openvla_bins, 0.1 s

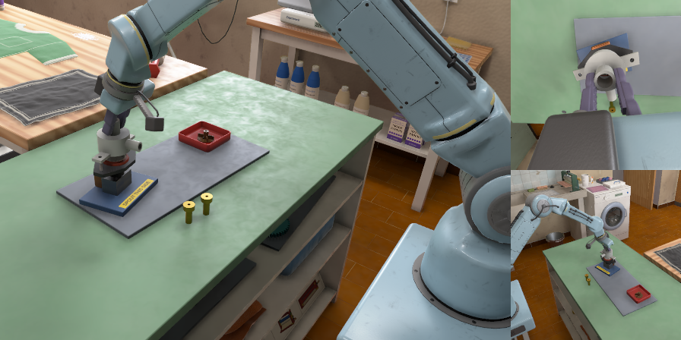R -268 -80 905, -41 69 60, 42 -44 79, 24. Base. Camera 586, 9 -85 -52

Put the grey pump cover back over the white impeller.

128 129 129 128 128 128 64 128 128 128
